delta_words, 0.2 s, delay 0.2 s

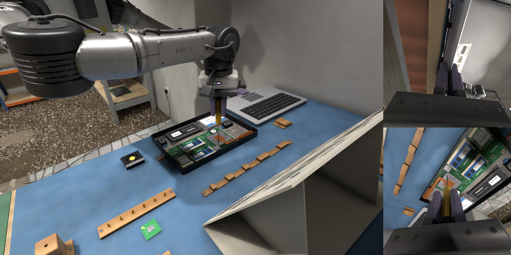R 57 266 500, 1 100 0, -99 1 17, 16. L 219 394 877, 55 0 -83, 0 -100 0, 5. Base. Camera 406, -4 54 84, 100 7 0

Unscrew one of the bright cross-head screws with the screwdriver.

R right 2 down 7 ccw 28 close 16 L right 0 tipaway 0 close 5 B500500500
